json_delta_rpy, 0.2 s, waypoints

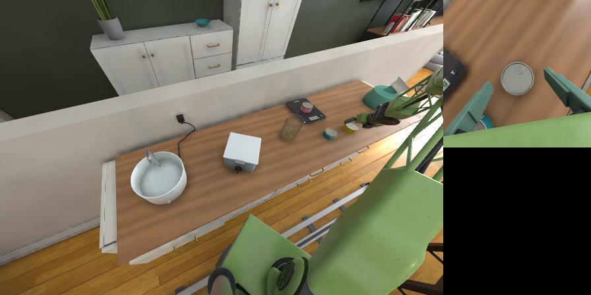R 1051 -69 70, 56 14 -82, 25 -97 1, 104. Base. Camera -1 237 740, 49 34 -80, 58 -82 0

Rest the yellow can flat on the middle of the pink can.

{"arm": {"position": {"x": 7.2, "y": 3.7, "z": -24.0}, "rotation": {"roll": 0.4, "pitch": 0.3, "yaw": 0.0}}, "base": {"forward": 0.2, "left": 0.0, "turn_left": 0.0}}
